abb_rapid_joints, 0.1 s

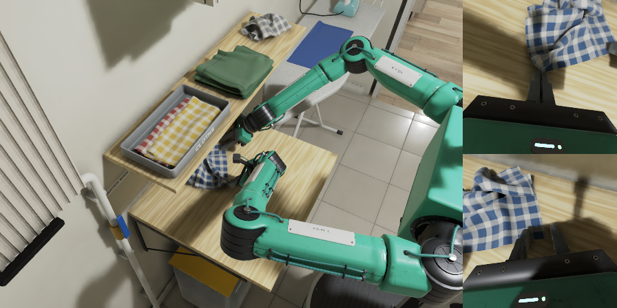R joints 90 25 -123 76 -123 18 -127, 794 -105 17, 61 37 -71, 52 -85 0, 38. L joints 91 19 -117 99 45 -68 106, 662 58 37, 61 8 -79, 14 -99 0, 2. Torso joints 670. Base. Camera 285 716 1110, 32 -55 -77, -87 -50 -1
T_ROB_R: MoveAbsJ [90.4,25.0,-123.4,76.3,-123.0,18.5,-127.2], vmax, fine, tool0;
T_ROB_R: g_MoveTo 37.9;
T_ROB_L: MoveAbsJ [91.3,19.0,-117.2,98.9,44.9,-68.2,106.1], vmax, fine, tool0;
T_ROB_L: g_MoveTo 1.8;
Set_torso [670.2];
Set_base [0.0,0.0,0.0];

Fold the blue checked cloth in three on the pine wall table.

T_ROB_R: MoveAbsJ [90.2,24.6,-123.6,75.7,-122.6,18.2,-127.4], vmax, fine, tool0;
T_ROB_L: MoveAbsJ [91.3,19.0,-117.2,98.8,44.9,-68.1,106.0], vmax, fine, tool0;
T_ROB_L: g_MoveTo 0.0;
Set_base [0.0,-0.1,0.0];
